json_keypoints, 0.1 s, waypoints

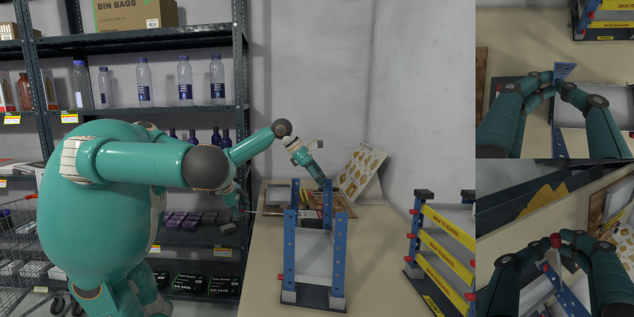R 426 26 143, 39 48 -79, 29 75 60, 7, tips 0 -12 145, 12 14 147, -12 11 146. L 698 -35 256, 58 -16 -80, -28 -96 0, 0, tips 0 5 145, 12 -7 146, -12 -5 145. Base. Camera 363 -884 539, 5 98 -21, 100 -6 -3
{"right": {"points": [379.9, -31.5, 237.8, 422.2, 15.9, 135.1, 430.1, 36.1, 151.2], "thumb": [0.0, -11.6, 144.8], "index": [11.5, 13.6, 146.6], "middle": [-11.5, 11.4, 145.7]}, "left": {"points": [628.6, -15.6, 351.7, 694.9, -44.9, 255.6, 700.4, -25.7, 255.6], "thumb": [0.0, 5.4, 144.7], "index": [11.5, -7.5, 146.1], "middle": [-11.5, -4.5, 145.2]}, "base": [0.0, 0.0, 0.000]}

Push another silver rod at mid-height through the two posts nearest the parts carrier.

{"right": {"points": [383.4, -32.2, 237.7, 428.0, 17.1, 137.3, 433.9, 32.0, 149.3], "thumb": [0.0, 7.4, 135.3], "index": [11.5, -6.0, 138.1], "middle": [-11.5, -0.2, 141.3]}, "left": {"points": [627.4, -14.1, 344.8, 693.3, -43.8, 248.5, 699.0, -24.6, 248.5], "thumb": [0.0, -19.4, 128.8], "index": [11.5, 14.3, 134.4], "middle": [-11.5, 11.4, 137.1]}, "base": [0.2, 0.0, 0.000]}
